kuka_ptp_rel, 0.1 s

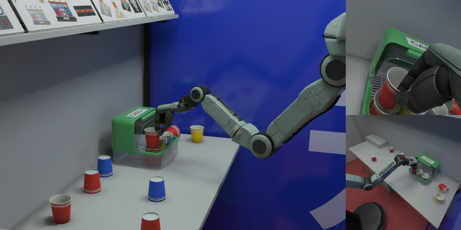R joints 9 33 90 7 -71 4, 819 -59 167, 28 12 -95, 95 -17 25, 0, tips 20 48 148, 22 63 150, 8 54 76, -13 52 67. Torso joints 652. Base. Camera -158 1530 742, 48 -84 -26, -87 -50 1

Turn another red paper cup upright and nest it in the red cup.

PTP_REL {A1 -0.05, A2 -0.68, A3 -0.63, A4 0.01, A5 1.34, A6 -0.14}
